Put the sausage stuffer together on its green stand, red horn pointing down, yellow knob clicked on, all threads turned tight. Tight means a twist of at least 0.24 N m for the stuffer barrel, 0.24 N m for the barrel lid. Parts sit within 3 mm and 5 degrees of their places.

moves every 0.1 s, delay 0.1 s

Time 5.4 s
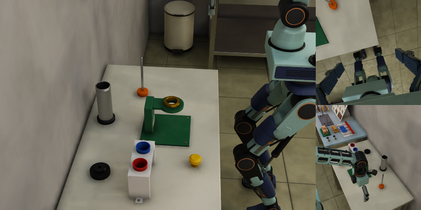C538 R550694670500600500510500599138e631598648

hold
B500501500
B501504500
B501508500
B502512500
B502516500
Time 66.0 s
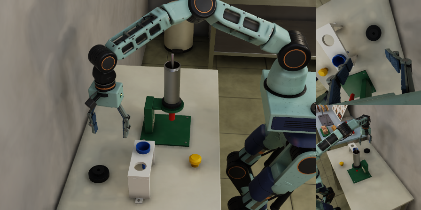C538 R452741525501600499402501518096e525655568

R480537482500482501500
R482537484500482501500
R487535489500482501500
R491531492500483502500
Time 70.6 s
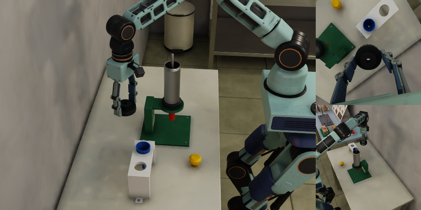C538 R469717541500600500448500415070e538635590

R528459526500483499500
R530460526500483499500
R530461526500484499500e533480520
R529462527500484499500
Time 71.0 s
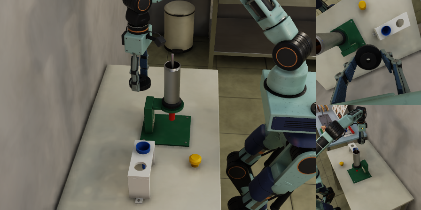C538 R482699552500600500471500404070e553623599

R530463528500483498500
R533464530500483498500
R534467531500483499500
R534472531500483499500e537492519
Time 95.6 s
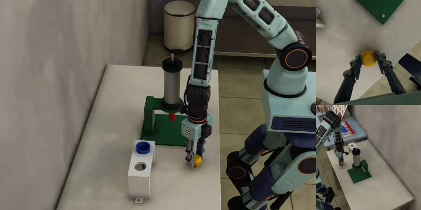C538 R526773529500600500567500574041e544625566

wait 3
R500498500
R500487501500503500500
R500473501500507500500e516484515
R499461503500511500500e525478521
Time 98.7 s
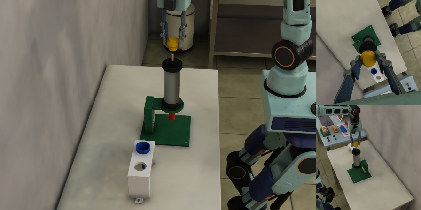C538 R508680577500600500594500465041e596599574

hold
R500506499
R500511498
R499513499
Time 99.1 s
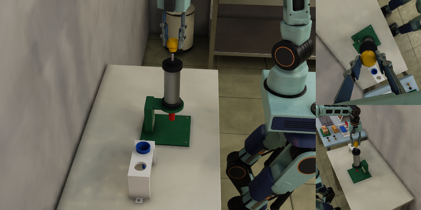C538 R508681577500600500593500464041e595599575

R500512499
R500510500
R501509500
R500509500
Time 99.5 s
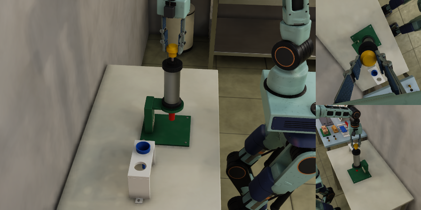C538 R508686577500600500593500465041e594599575

R500509500
R500512500
R500515500
R500516500
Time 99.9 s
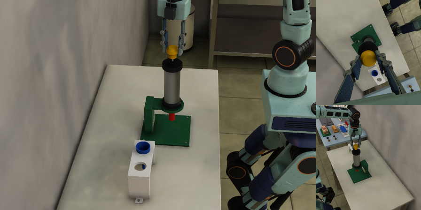C538 R508687577499600500593501465041e594599576

R500518500e498501506
hold
R500517500
R500513500
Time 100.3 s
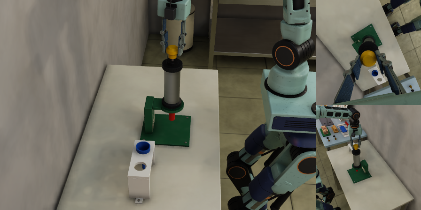C538 R508687577499600500593501465041e594599576

R500509500
R500506500
R500503500
hold
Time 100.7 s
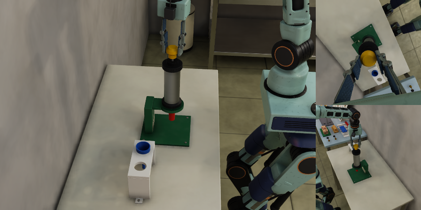C538 R508687577499600500593501465041e594599576

R501503500
hold
hold
R500501500500500499521
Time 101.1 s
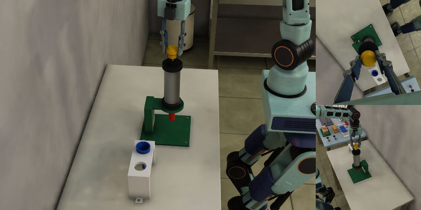C538 R508687577499600500593501465041e594599576

R500500500
hold
R501497500500500500540
R500489500500500500529
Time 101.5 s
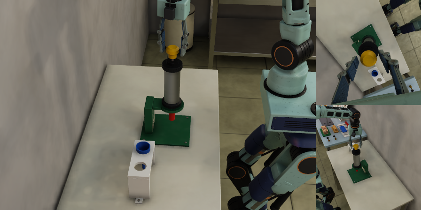C538 R508687577499600500594500465068e594599576

R500479500
R499468500
R499461500
R499461500
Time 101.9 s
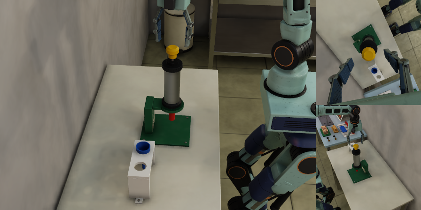C538 R508676577499600500594501465090e596599575

R500468501
R499476500
R500484500
R500493500
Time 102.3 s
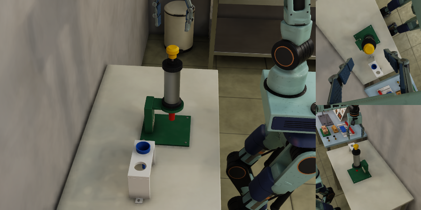C538 R508663577499600500593501465090e596599574

hold
hold
hold
R500500500
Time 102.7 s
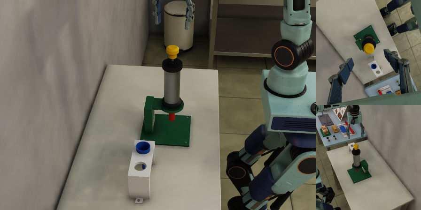C538 R508662577499600500593500465090e596599574

hold
hold
hold
hold
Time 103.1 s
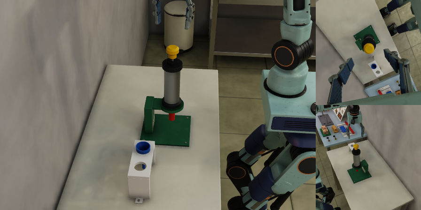C538 R508662577499600500594500465090e596599574

done
